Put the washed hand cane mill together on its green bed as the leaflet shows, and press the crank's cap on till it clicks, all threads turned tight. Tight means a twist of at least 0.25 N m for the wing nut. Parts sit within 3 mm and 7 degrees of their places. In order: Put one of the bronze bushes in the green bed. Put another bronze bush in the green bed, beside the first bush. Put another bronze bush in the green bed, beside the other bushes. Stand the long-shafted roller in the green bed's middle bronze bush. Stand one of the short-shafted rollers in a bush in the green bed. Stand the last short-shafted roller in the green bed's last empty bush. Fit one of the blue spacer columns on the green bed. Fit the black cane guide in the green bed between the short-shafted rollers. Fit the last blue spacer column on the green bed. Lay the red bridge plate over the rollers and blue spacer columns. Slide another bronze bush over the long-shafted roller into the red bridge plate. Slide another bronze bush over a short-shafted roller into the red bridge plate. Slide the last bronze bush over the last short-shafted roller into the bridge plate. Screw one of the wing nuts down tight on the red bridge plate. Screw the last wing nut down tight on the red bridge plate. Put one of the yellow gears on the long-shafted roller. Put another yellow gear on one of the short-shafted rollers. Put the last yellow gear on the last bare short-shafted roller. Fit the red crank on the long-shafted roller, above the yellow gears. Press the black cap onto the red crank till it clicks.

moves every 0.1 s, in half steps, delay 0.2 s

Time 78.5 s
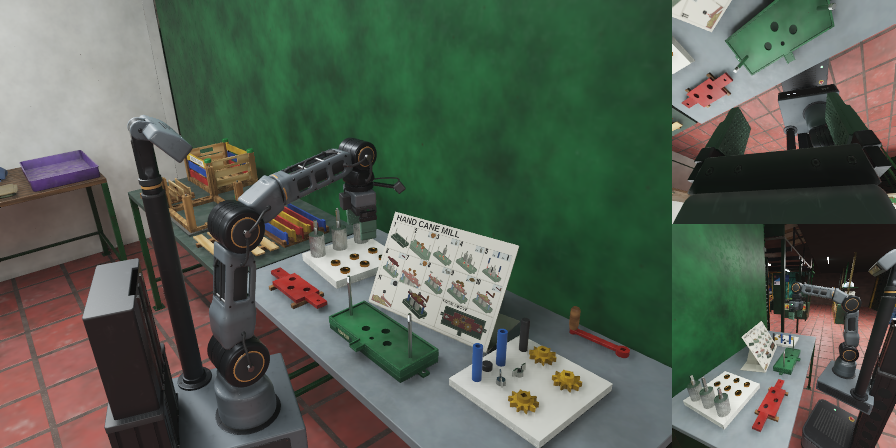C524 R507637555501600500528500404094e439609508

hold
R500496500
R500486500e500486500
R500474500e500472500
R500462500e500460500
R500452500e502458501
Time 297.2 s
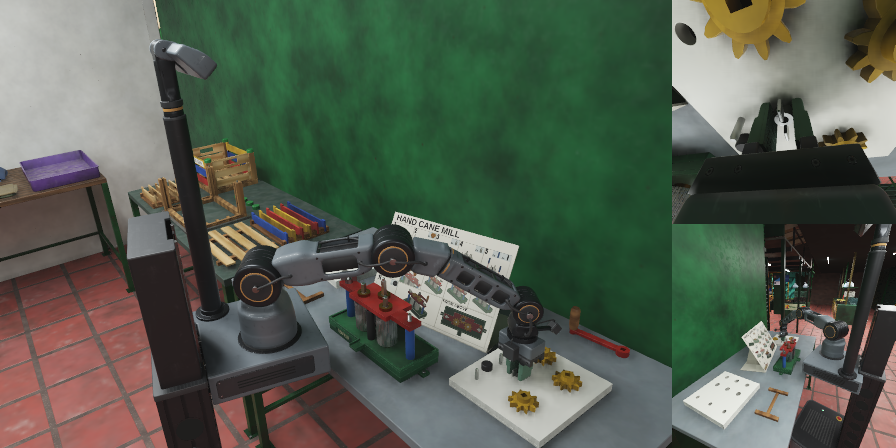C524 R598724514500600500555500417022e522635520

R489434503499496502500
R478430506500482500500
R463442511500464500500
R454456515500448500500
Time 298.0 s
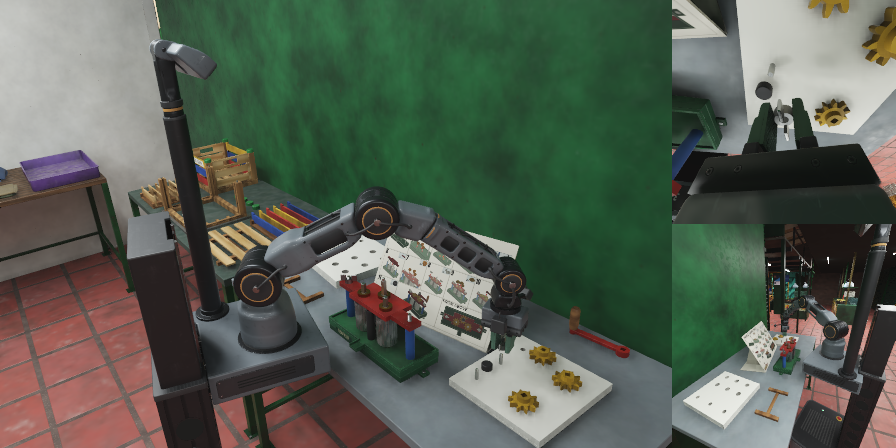C524 R587705518500600500584500446022e514612522

R436470518500432500500
R439472518500432500500
R442474517499432502500
R439472518499432502500
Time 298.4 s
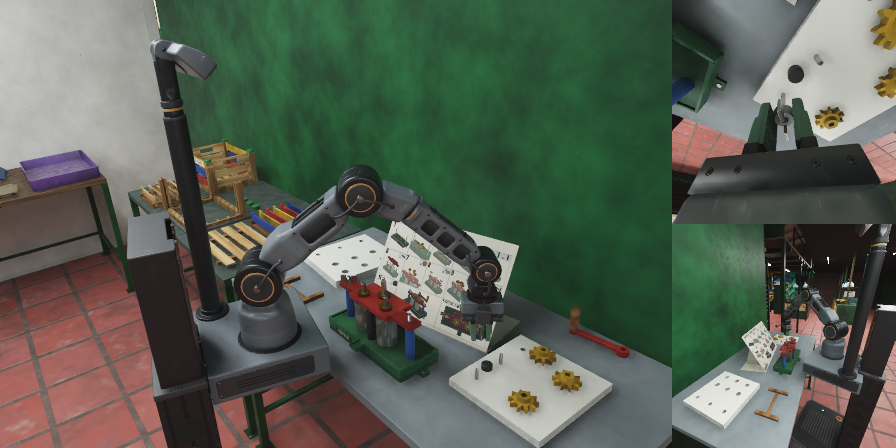C524 R575699521500600500599500487022e506599524

R435468520502432501500
R432466521502432501500
R432466521501434503500
R435468520499432502500
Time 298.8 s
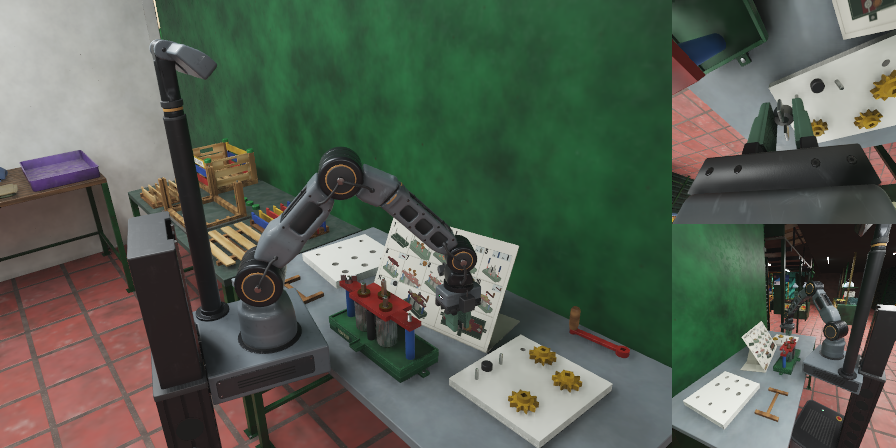C524 R560692526501600500591499542022e496589526

R438468519500432500500
R439470518502432501500
R439474518502434501500
R442478517500438500500
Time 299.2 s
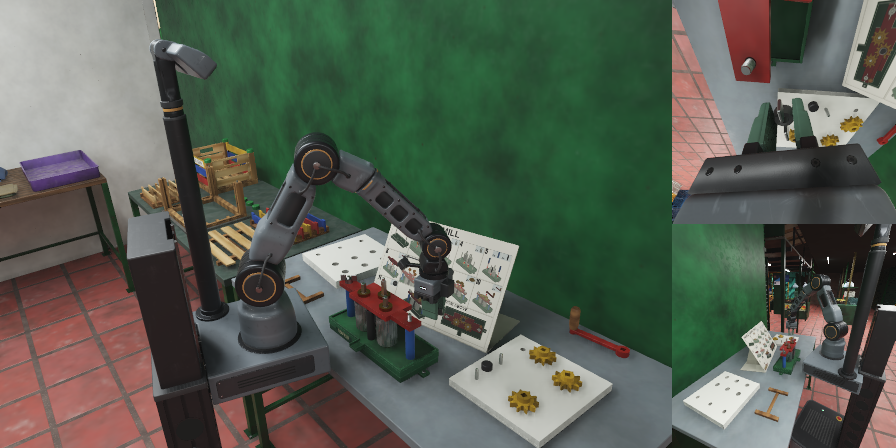C524 R547685530501600500560500580022e484581527

R447484516499444502500
R463496511501460503500
R481506505502478501500
R495506501
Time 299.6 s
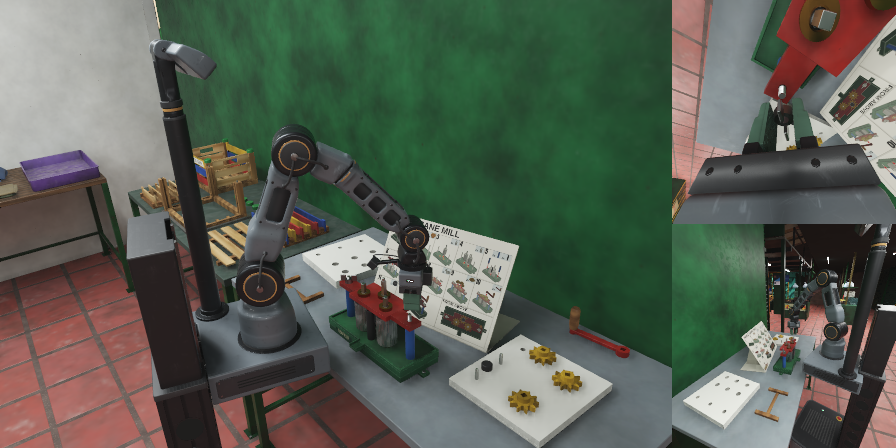C524 R535681534500600499521500598022e472575528

R497502501
hold
R500500500
hold
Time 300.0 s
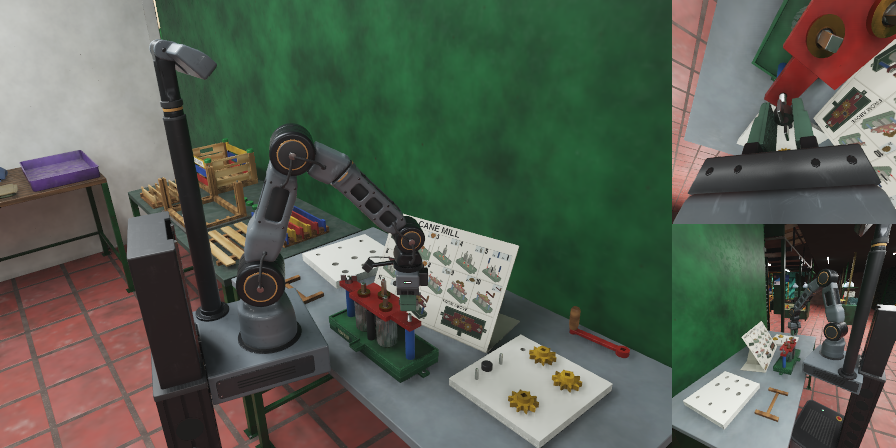C524 R534682534500600500515500599022e471575528

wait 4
R501512498
R504524498498500499500
R504526498
R501520498
